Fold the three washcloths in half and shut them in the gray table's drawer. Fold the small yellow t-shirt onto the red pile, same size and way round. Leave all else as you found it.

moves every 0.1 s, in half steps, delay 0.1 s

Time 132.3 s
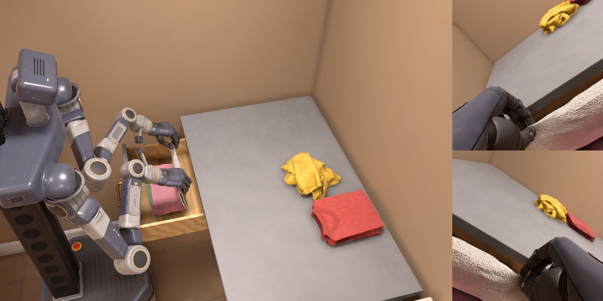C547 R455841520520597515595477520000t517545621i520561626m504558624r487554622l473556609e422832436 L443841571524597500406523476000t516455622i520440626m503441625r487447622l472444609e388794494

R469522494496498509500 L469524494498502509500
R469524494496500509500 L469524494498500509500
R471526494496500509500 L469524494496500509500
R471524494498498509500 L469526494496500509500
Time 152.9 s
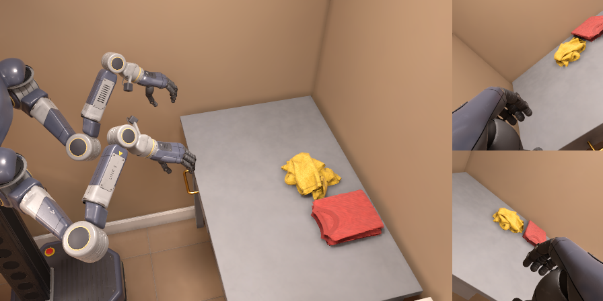C547 R462770485517598504596482523050t515515624i522579626m504579625r488580621l472582610e409750404 L443770565517598504404517477049t515485624i521421625m504421625r487420622l473419609e380773509

R498488501 L496490501e496488499
hold
hold
hold
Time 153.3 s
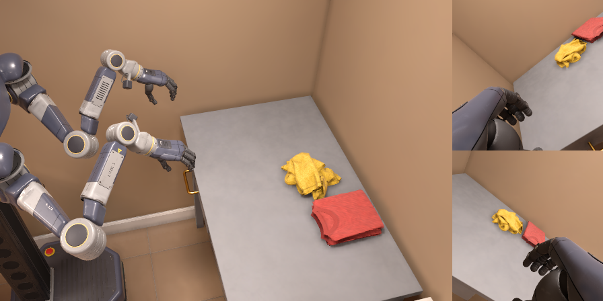C547 R462769485517598504596482523050t515515624i522579626m504579625r488580621l472582610e409749404 L443769565517598504404517477049t515485624i521421625m504421625r487420622l473419609e379771509

hold
hold
B503499500
B509498500
B517497500
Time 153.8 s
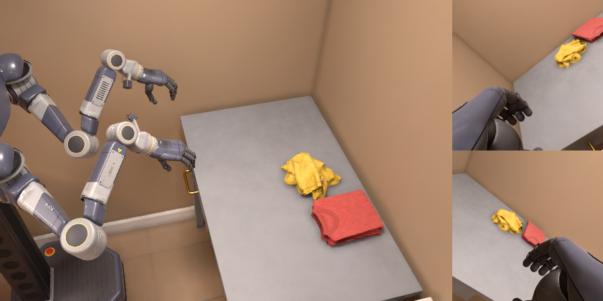C547 R462769485517598504596482523050t515515624i522579626m504579625r488580621l472582610e411748404 L443769565517598504404518477049t515485624i521421625m504421625r487420622l473419609e381771509

B523495500
B529493500
B534492500
B540492500
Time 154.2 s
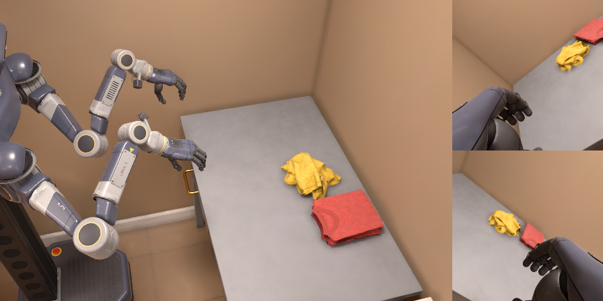C547 R474769485517598504596482523050t515515624i521579626m504579625r488580621l472582610e423749404 L455769565517599504404517477049t515485624i521421625m504421625r487420622l473419609e394771509

B544491499
B548489499
B551488500
B553488500
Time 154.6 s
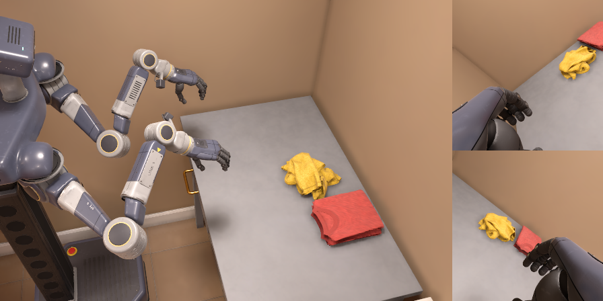C547 R494769485517598504596482523050t515515624i522579626m504579625r488580621l472582610e444748404 L475769565517598504404517477049t515485624i521421625m504421625r487420622l473419609e415771509

B555488500
B556488500
B557488500
B556488499
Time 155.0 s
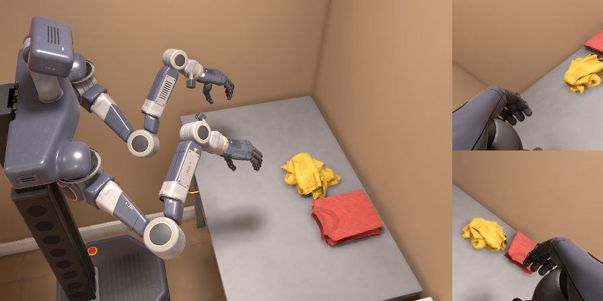C547 R520769485517598504596482523050t515515624i521579626m504579625r488580621l472582610e470748405 L500769566517598504404517477049t515485624i521421625m504421625r487420622l473419609e440771510

B554488499
B552488500
B549489500
B546490500
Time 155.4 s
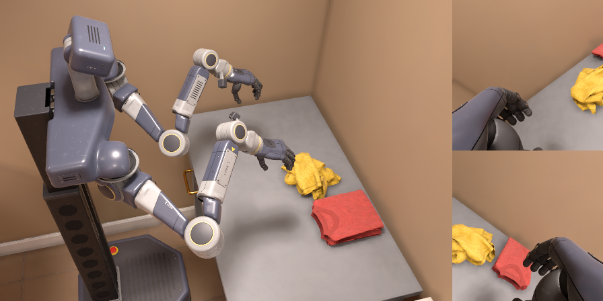C547 R544769486517598504596482523050t515515624i522579626m504579625r488580621l472582610e493748405 L525769566517599504404517477049t515485624i521421625m504421625r487420622l473419609e464771510

B541491500
B537492500
B531493500
B525495500
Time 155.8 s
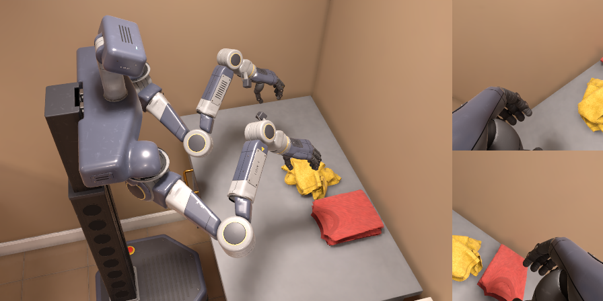C547 R562769486517598504596482523050t515515624i522579626m504579625r488580621l472582610e510748405 L543769566517599504404517478049t515485624i521421625m504421625r487420622l473419609e481771510

B519496500
B513497500
hold
hold
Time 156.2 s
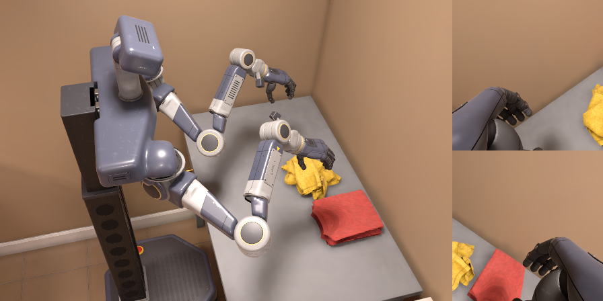C547 R570769486517598504596483523050t515515624i522579626m504579625r488580621l472582610e516748406 L551769567517599504404517478049t515485624i521421625m504421625r487420622l473419609e487771510

hold
hold
hold
hold
